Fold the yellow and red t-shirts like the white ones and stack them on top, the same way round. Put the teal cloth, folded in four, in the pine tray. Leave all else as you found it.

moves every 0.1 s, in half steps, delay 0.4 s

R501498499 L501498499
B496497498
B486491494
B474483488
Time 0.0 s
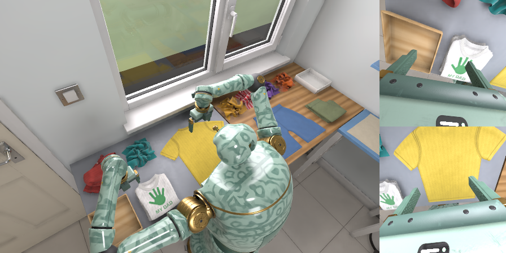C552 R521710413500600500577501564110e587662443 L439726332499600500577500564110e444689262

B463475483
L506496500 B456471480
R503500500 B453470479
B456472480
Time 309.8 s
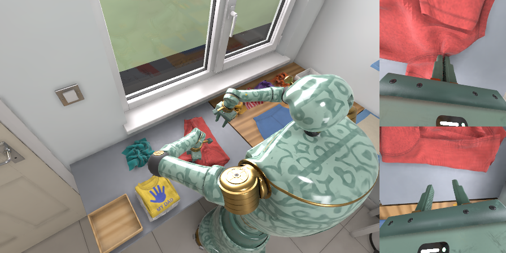C552 R556734434489599501431492572042e633673436 L517759390500600500518500402004e480672336

R512512446496520499500
R509514446496520499500
R507514447496518499500
R505514450497516500500
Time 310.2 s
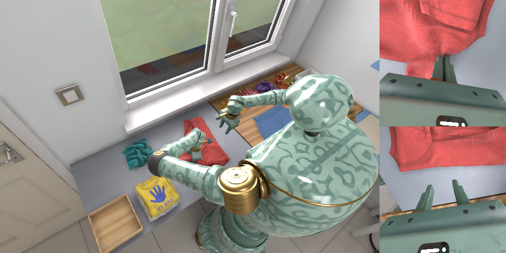C552 R560736423490599499443495582042e636674435 L517759390500600500518500402004e480672336

R505516453497514500500
R505516456497514500500
R504514463497512500500
R504514466499510499500
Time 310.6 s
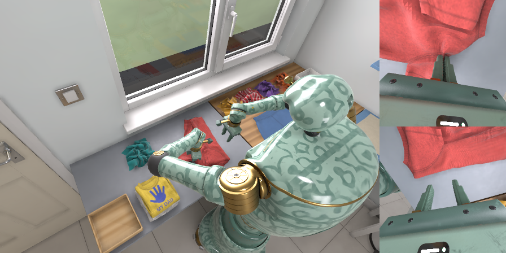C552 R562739412490599498455497589042e637679432 L517759390500600500518500402004e480672336

R503514470499510499500
R502512474497508500500
R501506484
hold
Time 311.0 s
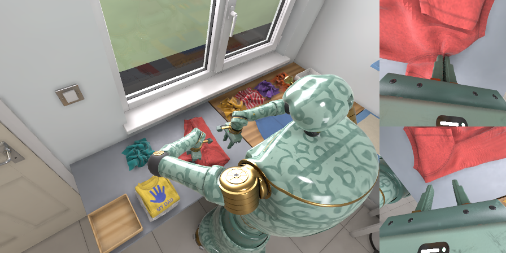C552 R563742404490599497463499593042e637684429 L517759390500600500518500402004e480672336

hold
hold
R500506497501498499500
R500514494501496499500
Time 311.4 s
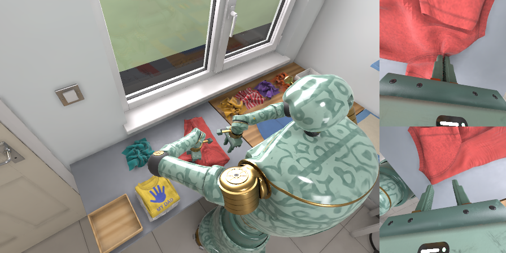C552 R563744399490599496468500595042e636686427 L517759390500600500518500402004e480672336

R497524492501494499500e491502498
R497530492501492499500e490504496
R498536490501492499500e490508493
R498540490501490499500e492512490
R498540493500492500500e494512489
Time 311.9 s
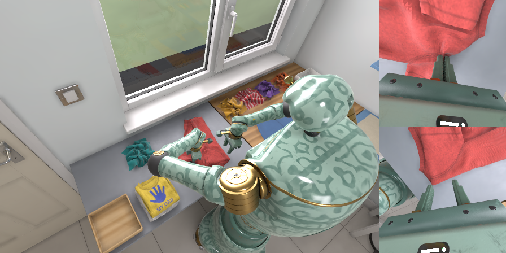C552 R563746398491600497466500594042e636687426 L517759390500600500518500402004e480672336

R501538496500494500500
R501530496500494500500
R501524496
R501512499
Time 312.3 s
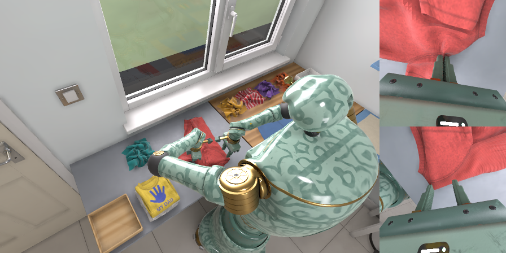C552 R563754397492600497460500592042e634688425 L517759390500600500518500402004e480672336

hold
hold
hold
R500500500
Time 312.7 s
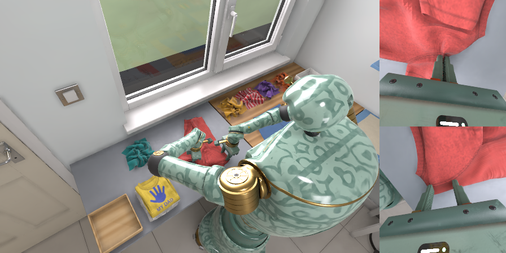C552 R563761396493600497457500590042e633691423 L517759390500600500518500402004e480672336

R500504500
R499506499
R499506499
R501504499
R501504499
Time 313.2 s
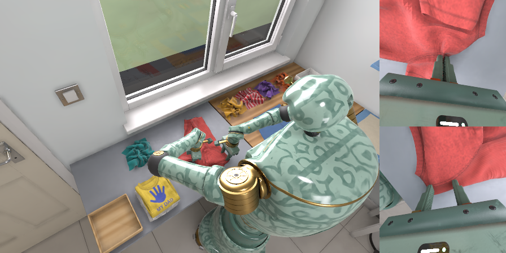C552 R563761396492600497457500590042e633691423 L517759390500600500518500402004e480672336

R500506500
R500506500
R500504500500500500497
R499504501
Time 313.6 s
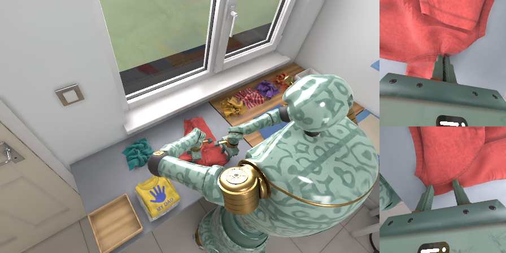C552 R563762396492600497457500590042e633692422 L517759390500600500518500402004e480672336

R497504503500500500496
R499504504
R499504504500500500495
R497504506
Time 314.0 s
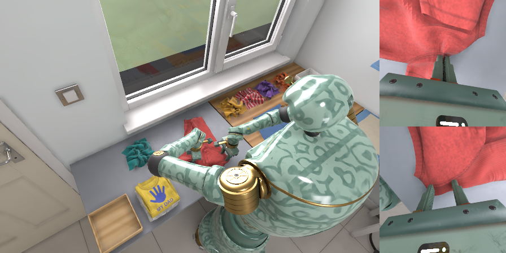C552 R563763396492600497457500590040e633692422 L517759390500600500518500402004e480672336

R499504504500500500497
R499504504
R499504504500500500495
R497504506
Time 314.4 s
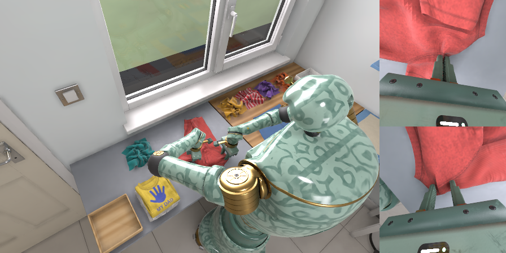C552 R562763397492600497457500590031e633692422 L517759390500600500518500402004e480672336

R499504504500500500496
R499504504
R499504504500500500496
R497506506
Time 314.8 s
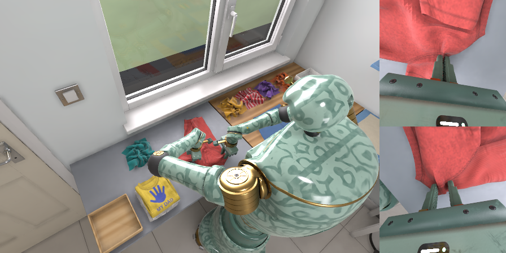C552 R562763398492600497457500590024e633692422 L517759390500600500518500402004e480672336

R499504504500500500495
R499504504
R499506504500500500495
R499504504
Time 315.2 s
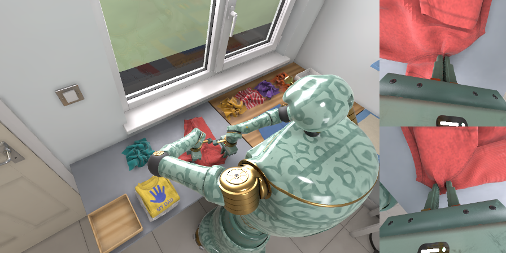C552 R562763399492600497457500590017e632691422 L517759390500600500518500402004e480672336

R500504506500500500495
R499506507500500500495
hold
R500504503
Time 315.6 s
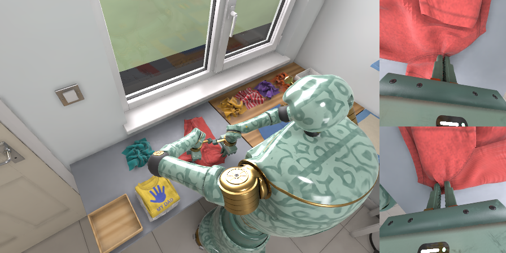C552 R561763399492600497457500590010e632691422 L517759390500600500518500402004e480672336

hold
hold
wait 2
R501496501 L499496501500498500500
R500484503 L499490501500496500500
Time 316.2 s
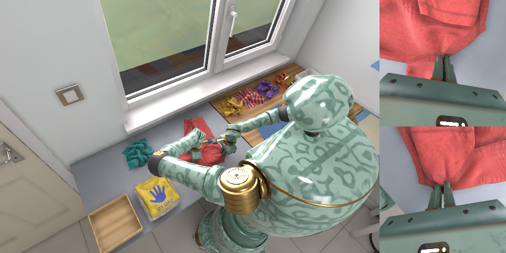C552 R561763400492600497457500590007e632691422 L517759390500600500518500402004e480672336

R499472504500498500500 L496482502500492500500
R496462504 L494478500501490501500
R496456507500498500500 L493472502501488501500
R493452510500496500500 L493466502501488501500
R492452515501496501500 L493462502501488501500
R488450516504496501500 L494460500503490503500
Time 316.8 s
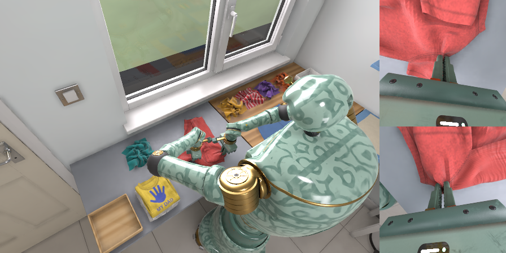C552 R560760401492600497456500590007e632690424 L517757390500600500521500402004e479671336

R487454518506498503500 L493458502506490503500
R485458519504498501500 L494460500504490501500
R487466518503498503500 L497468500503492500500
R491474513501498501500 L497474500501494501500e492480500
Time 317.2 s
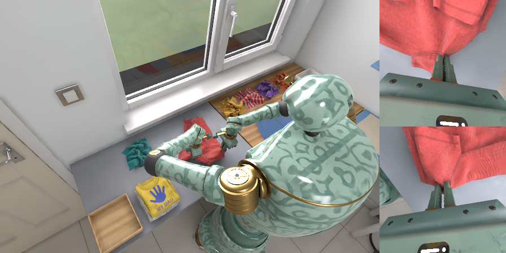C552 R559750403492600497454499589007e631685427 L515750391500600501529501404004e477668335

R496486507 L500484500
hold
R500498500 L501500499
hold
